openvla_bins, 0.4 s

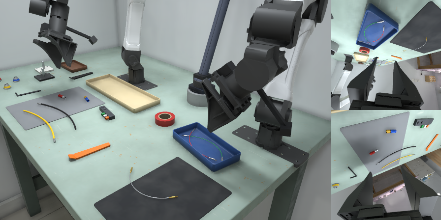R -350 -159 981, -12 99 -11, 71 1 -70, 75. L 116 32 638, -60 49 63, -54 34 -77, 45. Camera 1241, 0 -89 -47

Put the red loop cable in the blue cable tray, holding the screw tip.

128 128 128 128 128 128 255 132 112 127 135 130 124 155
